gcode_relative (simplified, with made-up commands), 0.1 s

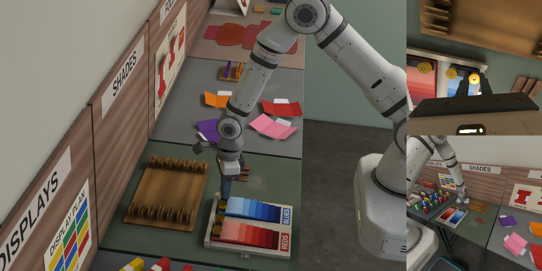R 523 -42 51, 0 0 -100, 31 -95 0, 23. Base. Camera 413 1366 1067, 11 -85 -51, -99 -16 5

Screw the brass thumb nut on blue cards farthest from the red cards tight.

G91 G1 X0.1 Y-0.1 Z0.5 A0.0 B0.0 C-1.3 S38.1
